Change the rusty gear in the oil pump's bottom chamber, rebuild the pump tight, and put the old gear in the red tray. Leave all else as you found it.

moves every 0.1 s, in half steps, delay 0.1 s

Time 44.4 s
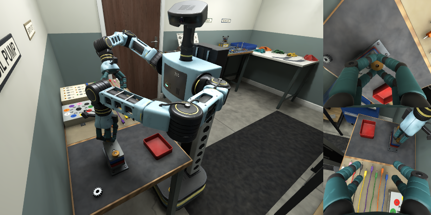C533 R446586419531582451427488433069t519457631i519543631m481543631r481457631e447543523 L451617363501600500477500597000t519504630i519494630m481494631r481505630e523565333

L504500500499338502500
L504500500499336502500
L504500500499336502500
L504500500500338500500
L504500500500338500500e486498510
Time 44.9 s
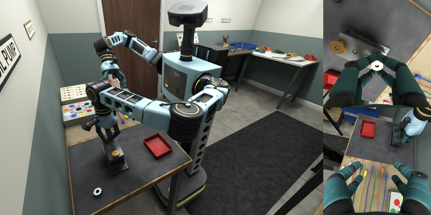C533 R446586419531582451427488433069t519457631i519543631m481543631r481457631e447543523 L450617363500600500406500533000t519504630i519494630m481494631r481505630e523564333

L504500500500338500500
L504500500500338500500
L504500500500338500500
L504500500500338500500
L504500500500338500500
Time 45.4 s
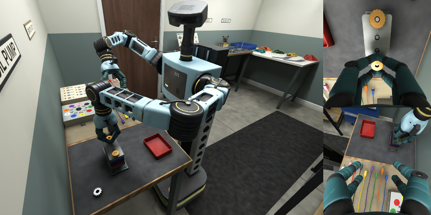C533 R446586419531582451427488433069t519457631i519543631m481543631r481457631e447543523 L450617363500600500437500423000t519504630i519494630m481494631r481505630e523563333

L504500500500336500500e489494510
L504500500500336500500
L504500500500338500500
L504500500500338500500
L504500500500346500500
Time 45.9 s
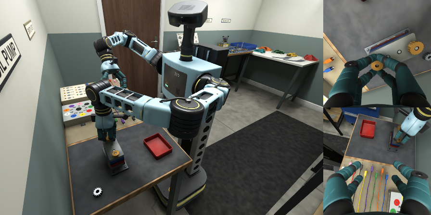C533 R446586419531582451427488433069t519457631i519543631m481543631r481457631e447543523 L450617363500600500531500405000t519504630i519494630m481494631r481505630e523561333

L504500500500386500500
hold
hold
hold
hold
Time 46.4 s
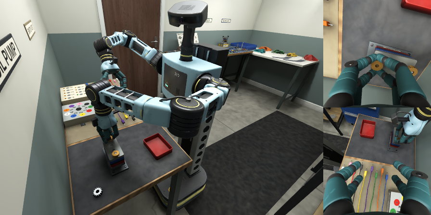C533 R446586419531582451427488433069t519457631i519543631m481543631r481457631e447543523 L451617363500600500573500432000t519504630i519494630m481494631r481505630e523561333

hold
L504500500500504500500t500487493m500523487
L504500500500518500500t500492495i500515492m500516491r500485491
L504500500500558500500t499502499i500502498m500502497r500499498
L504500500500604500500t499509501i500493500m500492500r500508500
L504500500500638500500t499510502i500492501m500491501r500509501
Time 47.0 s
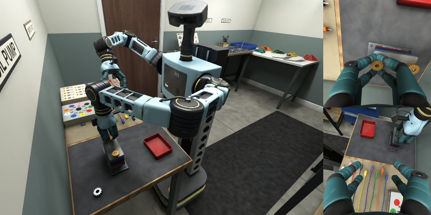C533 R446586419531582451427488433069t519457631i519543631m481543631r481457631e447543523 L450617363500600500545500411002t519509630i519490630m481492630r481509630e523561333

L504500500500654500500t500509501i500492501m500491501r500508501
L504502500500658500500
L503502502500660500500t500501500i500498500m500498500r500502500
L503502502500662500500
L503500502500662500500i500501500
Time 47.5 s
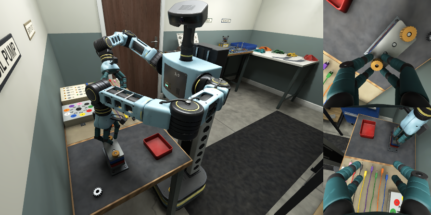C533 R446586419531582451427488433069t519457631i519543631m481543631r481457631e447543523 L451617363500600500451500413014t519515631i519485631m481485631r481515631e523563333

L504500500500662500500
L504500500500662500500e487508509
L504502500500662500500
L504502500500662500500
L504502500500662500500
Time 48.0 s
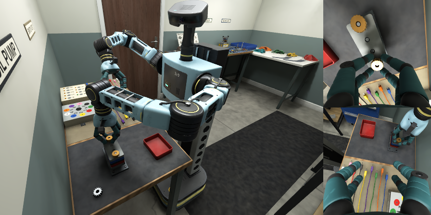C533 R446586419531582451427488433069t519457631i519543631m481543631r481457631e447543523 L451617363500600500400500505013t519515631i519485631m481485631r481515631e523564333

L504500500501662498500
L504500500501662498500
L503500502502662501500
L503502502502660501500
L504502500502660501500
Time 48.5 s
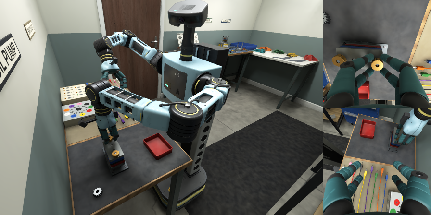C533 R446586419531582451427488433069t519457631i519543631m481543631r481457631e447543523 L451617363500600500460500592013t519515631i519485631m481485631r481515631e523565333

L504502500500662500500
L504500500500662500500e486500510
L504500500500662500500
L504500500500662500500
L504500500500662500500
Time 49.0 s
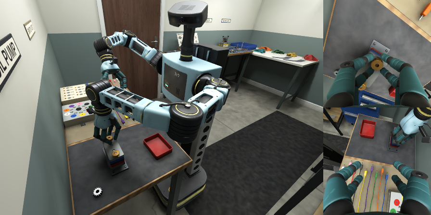C533 R446586419531582451427488433069t519457631i519543631m481543631r481457631e447544523 L451617363500600500564500576013t519515631i519485631m481485631r481515631e523565333

L502500501500662500500
L502502501501662498500
L503502502501654498500
L504502500501612498500
L504502500500564500500
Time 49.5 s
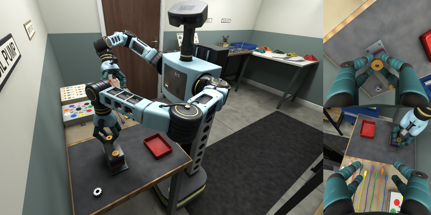C533 R446586419531582451427488433069t519457631i519543631m481543631r481457631e447544523 L451617363501600500598499482013t519515631i519485631m481485631r481515631e523566333

hold
hold
hold
hold
Lt500495500i500505500m500505500r500495500
hold
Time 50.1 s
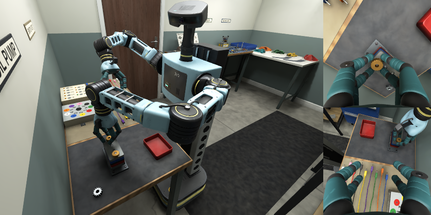C533 R446586419531582451427488433069t519457631i519543631m481543631r481457631e447544523 L451617363500600500596499471009t519513631i519487631m481487631r481513631e523566333

Lt500495500i500505500
L504500500500498500500t500495500i500505500m500505500r500495500
L504500500500494500500t500495500i500505500m500505500r500495500
L504500500500484500500t500499500i500500499m500505500r500495500
L504500500502444501500t500498499i500503499m500502499r500499499
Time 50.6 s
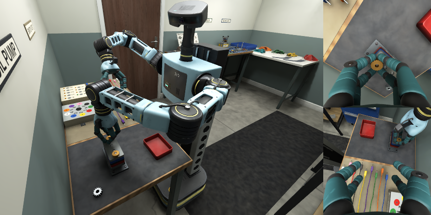C533 R446586419531582451427488433069t519457631i519543631m481543631r481457631e447544523 L451617363501600500597499474001t519508632i519491632m481491632r481508631e523566333

L504500500500400500500t500493496i500511495m500510495r500491495
L504502500500364500500t500487494i500519491m500517491r500483491
L504500500499348502500t500486494i500520490m500519490r500482491
L504500500499340502500t500486493i500521488m500520488r500481489e490494508
L504500500499338502500t499485492i500522487m500522487r500479488
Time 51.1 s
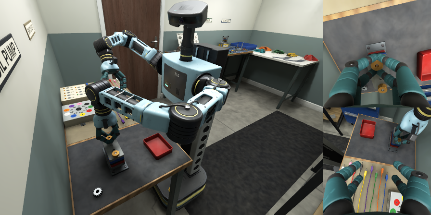C533 R446586419531582451427488433069t519457631i519543631m481543631r481457631e447544523 L451617363500600500584500555000t519505630i519494630m481494630r481505630e523566333

L504500500500338500500
L504500500500338500500
L504500500500338500500
L504500500499338502500
L504500500499338502500
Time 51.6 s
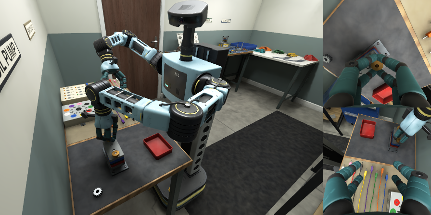C533 R446586419531582451427488433069t519457631i519543631m481543631r481457631e447543523 L451617363500600500477500597000t519505630i519494630m481494630r481504630e523564333

L504500500500338500500
L504500500500338500500
L504500500500338500500
L504500500498338499500
L504500500500338500500
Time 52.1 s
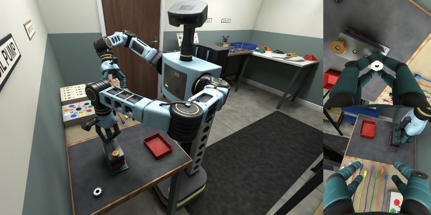C533 R446586419531582451427488433069t519457631i519543631m481543631r481457631e447543523 L450617363500600500406500533000t519505630i519494630m481494630r481504630e523564333

L504500500500338500500e486496510
L504500500500338500500
L504500500498338499500
L504500500498338499500
L504500500500338500500
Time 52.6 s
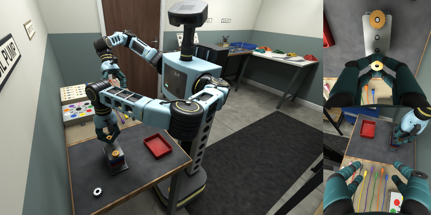C533 R446586419531582451427488433069t519457631i519543631m481543631r481457631e447543523 L451617363500600500428500430000t519505630i519494630m481494630r481504630e523563333

L504500500500336500500
L504498500500336500500
L504498500500338500500
L504498500500338500500
L504498500500346500500e489494510
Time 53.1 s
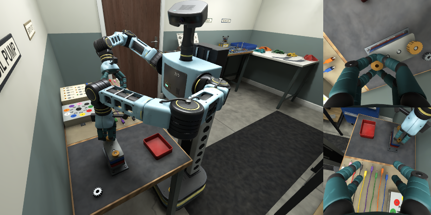C533 R446586419531582451427488433069t519457631i519543631m481543631r481457631e447543523 L451616363500600500531500405000t519505630i519494630m481494630r481504630e523562333

L504496500500388500500
L504492500500436500500
L504486500
L503484502t500488494i500519489m500519490r500483490
L503486502t500491496i500516492m500515493r500486493
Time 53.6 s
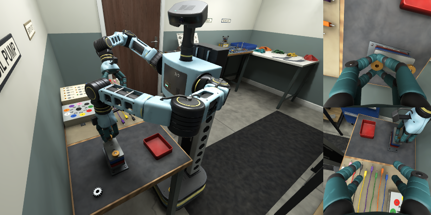C533 R446586419531582451427488433069t519457631i519543631m481543631r481457631e447544523 L451614363500600500573500431000t519505630i519494630m481494630r481504630e524560333

hold
hold
Lt499490495m500516492
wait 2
L506490502500522500500
L511482505500548500500
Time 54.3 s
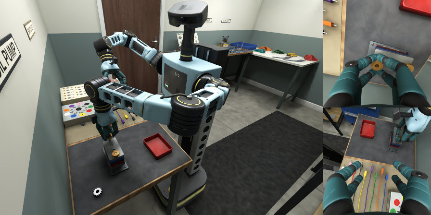C533 R446586419531582451427488433069t519457631i519543631m481543631r481457631e447544523 L451613363500600500573500431000t519505630i519494630m481494630r481505630e523559334

L520478513500576500500
L529482521500594500500i500517491m500517491r500484492
L542488531500616500500t500488494i500519490m500519490r500482490
L549496538500632500500t500486493i500521488m500521488r500480488
L554502542500642500500i500522487m500522487r500479487
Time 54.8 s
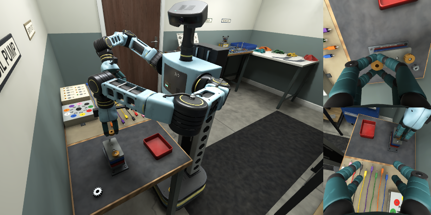C533 R446586419531582451427488433069t519457631i519543631m481543631r481457631e447544523 L456610367500600500513500401000t519505630i519494630m481494630r481505630e526559332

L556504543500646500500
L553510539500642500500
L550516537501636498500
L543524532501628498500
L538530529501620498500e499520497
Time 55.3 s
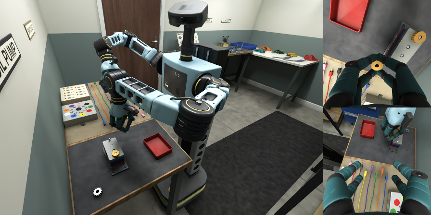C533 R446586419531582451427488433069t519457631i519543631m481543631r481457631e447544523 L465611374500600500432500426000t519505630i519494630m481494630r481505630e529562330

L530538524501616498500e494518501
L524544518500614500500
L516550512500620500500
L512556508500628500500
L508564505500638500500
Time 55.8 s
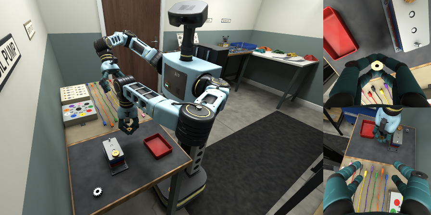C533 R446586419531582451427488433069t519457631i519543631m481543631r481457631e447543523 L469619378500600500400500499000t519505630i519494630m481494630r481505630e529565329

L505566503500642500500
L506564502500622500500
L504556500502594501500
L504544500502556501500
L503532502
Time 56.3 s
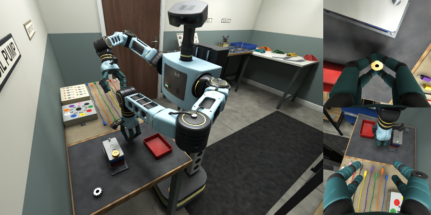C533 R446586419531582451427488433069t519457631i519543631m481543631r481457631e447543523 L470632379500600500434500575000t519505630i519494630m481494630r481505630e529571329

L504520500500510500500
L504510500500504500500t499491496i500516492m500515492r500486493
hold
L502502501
Lt499490495
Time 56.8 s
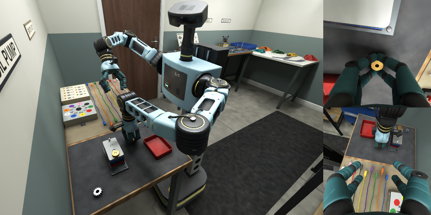C533 R446586419531582451427488433069t519457631i519543631m481543631r481457631e447543523 L470635379500600500438500578000t519505630i519494631m481494630r481505630e529572329

hold
Lt499504500i500498499
Lt500507499i500496499
Lt500507500
Lt499507500i500496499
Lt499509500i500496499
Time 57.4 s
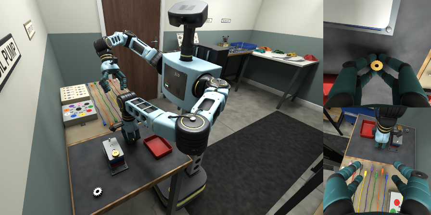C533 R446586419531582451427488433069t519457631i519543631m481543631r481457631e447543523 L470635379500600500438500578006t519512630i519490630m481494630r481505630e529572329

Lt500510501i500496499
Lt500511501i500495500
Lt500512501i500494501
Lt500513501i500492502
Lt500513501i500491502
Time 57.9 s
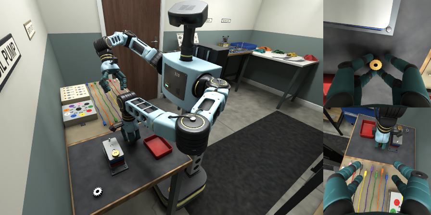C533 R446586419531582451427488433069t519457631i519543631m481543631r481457631e447543523 L470635379500600500437500578029t518527631i519482630m481494630r481505630e529572329

Lt501514500i500491501
Lt501513499i500493500
Lt501508499i500493500
Lt500496500i500492500
Lt499491501i500491501
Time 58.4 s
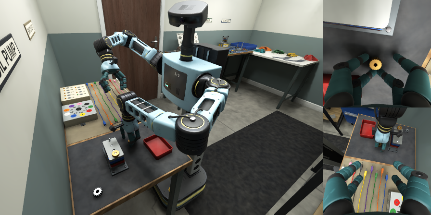C533 R446586419531582451427488433069t519457631i519543631m481543631r481457631e447543523 L470635379500600500438500578051t519539631i519472631m481494630r481505630e529572329

Lt499494500i500503500m500498498r500502498
Lt500488500i500505500m500481501r500520501
L504500500t500489500i500505500
L504492500t500496500i500501500m500486501r500515501
L504478500500504500500t500498499i500509498m500503498r500497498
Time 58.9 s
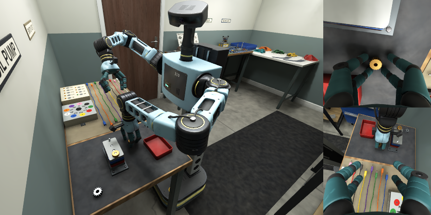C533 R446586419531582451427488433069t519457631i519543631m481543631r481457631e447543523 L470634379500600500438500578037t519527631i519474631m481478631r481522631e529572329

L502454501500522500500t500497500i500502500m500498500r500503500
L503432499500546500500t500496500
L503418499500570500500r500505501
L502416497500586500500e494462506
L501424491500588500500
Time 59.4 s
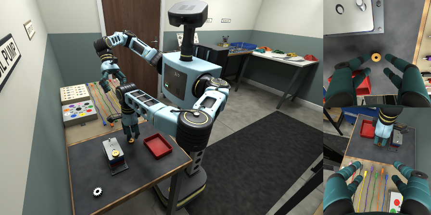C533 R446586419531582451427488433069t519457631i519543631m481543631r481457631e447544523 L470622378500600500465500594031t519524631i519476631m481477631r481523631e529567329

L500436486500582500500
L497448475500576500500
L495460466501572498500
L493470455500574500500
L491480444500580500500
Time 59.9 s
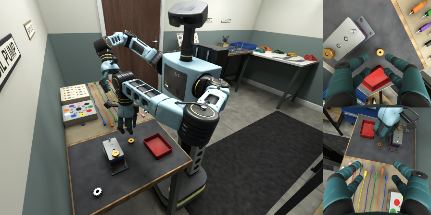C533 R446586419531582451427488433069t519457631i519543631m481543631r481457631e447544523 L468610372500600500524500597031t519524631i519476631m481477631r481524631e532563328

L487488428500594500500
L484494414500610500500
L479498399500626500500
L479502392500636500500
L481506400500628500500
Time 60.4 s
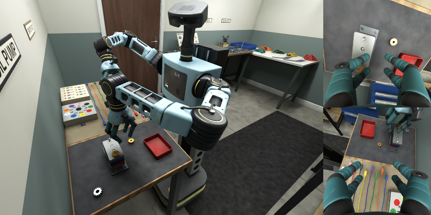C533 R446586419531582451427488433069t519457631i519543631m481543631r481457631e447544523 L464609354501600501586499551031t519524631i519476631m481477631r481524631e536564326

L486510418499610502500e494506501
L491518444499584502500
L496522469499560502500
L500520486497536501500
L502512497
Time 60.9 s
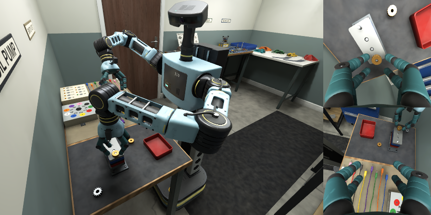C533 R446586419531582451427488433069t519457631i519543631m481543631r481457631e447544523 L462612344500600500600500504031t519524631i519476631m481477631r481524631e538566325

hold
hold
hold
hold
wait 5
L502512504502520501500t500495500i500505500m500505500r500495500
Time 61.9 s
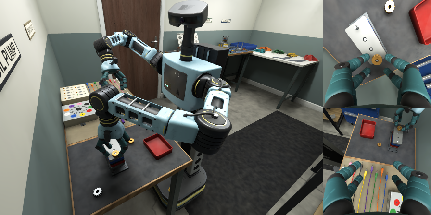C533 R446586419531582451427488433069t519457631i519543631m481543631r481457631e447543523 L462613344500600499600500503031t519524631i519476631m481477631r481524631e538566325

L502524504502536501500
L502530504502536501500m500505500
L503526502500524500500t500495500i500505500m500505500r500495500
L503518502500512500500t500495500i500505500m500505500r500495500
Li500505500m500505500r500495500
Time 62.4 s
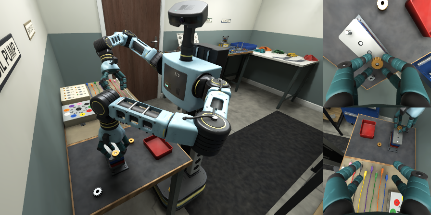C533 R446586419531582451427488433069t519457631i519543631m481543631r481457631e447543523 L462617344500600500599500485018t519517631i519483631m481483631r481517631e538568325

Lt500495500i500505500m500505500r500495500
Lt500495500i500505500m500505500r500495500
Li500505500m500505500r500495500
L502500501500498500500t500495500i500505500m500505500r500495500
L502500501500496500500t500495500i500505500m500505500r500495500
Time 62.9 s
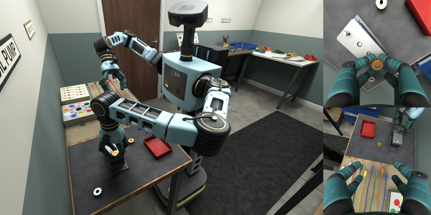C533 R446586419531582451427488433069t519457631i519543631m481543631r481457631e447543523 L462617344500600500599500484003t519510631i519490631m481490631r481510631e538568325

L503500502500484500500t500495500i500505500m500505500r500495500
L503500502500444500500t500495500i500505500m500501500r500501500
L503502502500398500500t500494497i500509496m500510496r500490496
L503502502500364500500t500489495i500516492m500517492r500483492
L503502502500348500500t500486493i500520489m500522489r500479490
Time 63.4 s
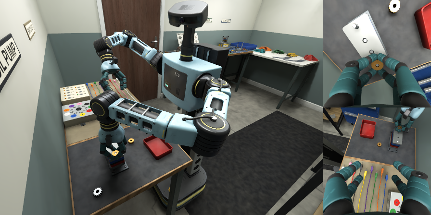C533 R446586419531582451427488433069t519457631i519543631m481543631r481457631e447543523 L462618344500600500593500537000t519506631i519494631m481494631r481506631e538568325

L503500502500340500500t500485492i500521488m500522487r500478488e487498506
L503500502500338500500t499484492i500523487m500524486r500477487
L503500502500338500500t499485492
L503500502500338500500
L503500502500338500500
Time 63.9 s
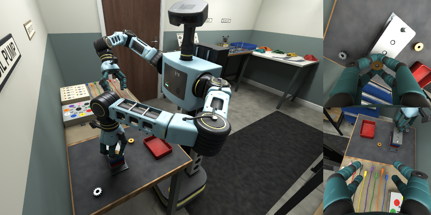C533 R446586419531582451427488433069t519457631i519543631m481543631r481457631e447543523 L462618344500600501519499598000t519505631i519495631m481494631r481505630e538567325

L502500501498338499500
L502500501498338499500
L501500503498338499500e483498508
L502500501500336500500
L502500501500336500500
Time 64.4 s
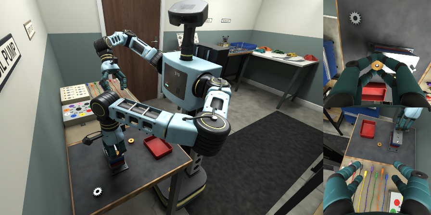C533 R446586419531582451427488433069t519457631i519543631m481543631r481457631e447543523 L462617344500600500414500551000t519505631i519495631m481494631r481505630e538567325

L503500502500336500500
L503500502500338500500
L503500502500338500500
L503500502500338500500e480494509
L502500501500338500500
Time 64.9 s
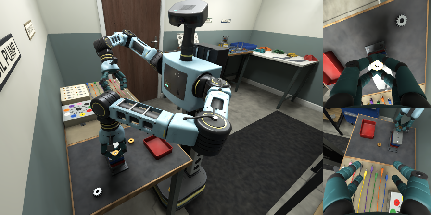C533 R446586419531582451427488433069t519457631i519543631m481543631r481457631e447543523 L462617344500600500416500445000t519505631i519495631m481494631r481505630e539567325

L502500501501338498500
L502500501501338498500
L502500501501336498500
L503500502500336500500
L503500502500336500500
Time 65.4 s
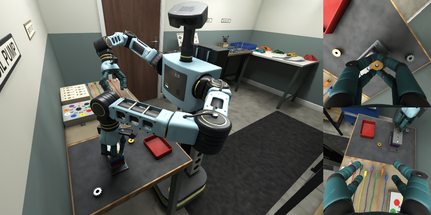C533 R446586419531582451427488433069t519457631i519543631m481543631r481457631e448544523 L462617344500600500513500401000t519505631i519495631m481494631r481505630e538566325

L503500502500338500500
L502500501500346500500
L502500501500388500500
L502500501500434500500
hold
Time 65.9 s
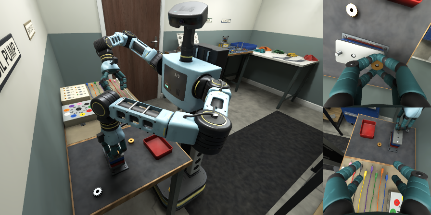C533 R446586419531582451427488433069t519457631i519543631m481543631r481457631e448544523 L462617344500600500581500441000t519505631i519495631m481494631r481505630e538566325

hold
hold
hold
L503500502500506500500i500522487m500523486r500478487
L503500502500520500500t500491494i500515491m500516490r500485491
L503500502500560500500t500501498i500502497m500502497r500499497
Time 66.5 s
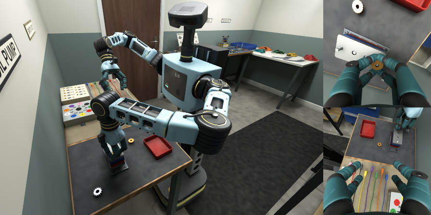C533 R446586419531582451427488433069t519457631i519543631m481543631r481457631e448544523 L462617344500600500581500442000t519505631i519495631m481494631r481505630e538566325

L503500502500604500500t499508500i500492500m500492500r500508500
L503500502500638500500t499509501i500491501m500491501r500509501
L503500502500654500500i500491501m500492501r500508501
L503500502500660500500t500504501m500494501
L502502501500662500500i500498500m500498500r500502500
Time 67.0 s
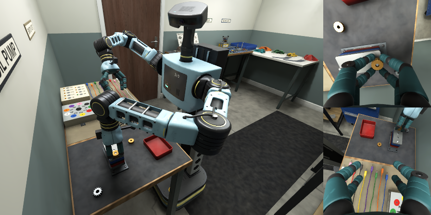C533 R446586419531582451427488433069t519457631i519543631m481543631r481457631e448544523 L462617344500600500518500402012t518514631i519486631m481487631r481514631e538567325

L502502501500662500500
L503502502500662500500e487502506
L503500502501662503500
L503500502501662503500
L503500502500662500500
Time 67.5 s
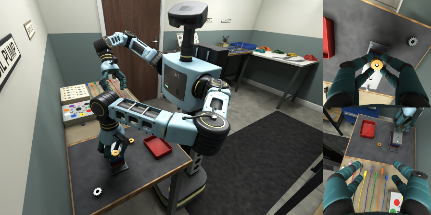C533 R446586419531582451427488433069t519457631i519543631m481543631r481457631e447544523 L462617344500600501414500449014t519515631i519485631m481485631r481515631e538567325

L504502500500662500500
L503502502500662500500
L503502502502662501500
L503500502501662503500
L504500500501660503500
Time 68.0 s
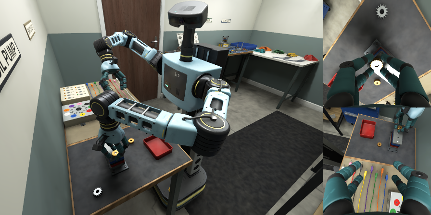C533 R446586419531582451427488433069t519457631i519543631m481543631r481457631e447544523 L462617345500600501416500555014t519515631i519485631m481485631r481515631e538568325

L504500500499660502500
L504500500500662500500e480500509
L503502502500662500500
L502500501500662500500
L503500502500662500500
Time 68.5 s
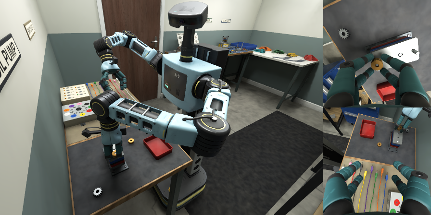C533 R446586419531582451427488433069t519457631i519543631m481543631r481457631e448545523 L462617344500600500501500600014t519515631i519485631m481485631r481515631e538568325

L503500502500662500500
L503502502502662501500
L503502502502662501500
L503502499502662501500e484502506
L504502500500654500500
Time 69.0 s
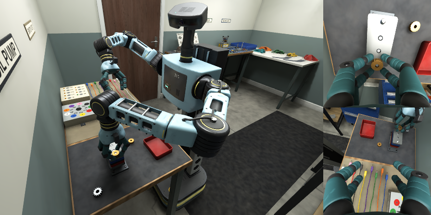C533 R446586419531582451427488433069t519457631i519543631m481543631r481457631e448545523 L462617344500600500594500533014t519515631i519485631m481485631r481515631e538569325

L503500502500612500500
L503500502500564500500
hold
hold
hold
